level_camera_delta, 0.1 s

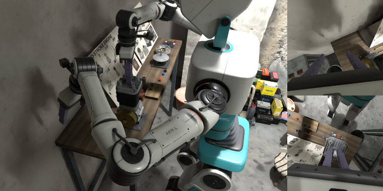R -61 573 781, 0 100 0, -8 0 -100, 20. L -261 595 603, -35 91 23, 54 0 84, 93. Base. Camera 824, 0 65 76, 100 0 0

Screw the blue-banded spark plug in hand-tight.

R500500501500511500480 L500500500 B500500500
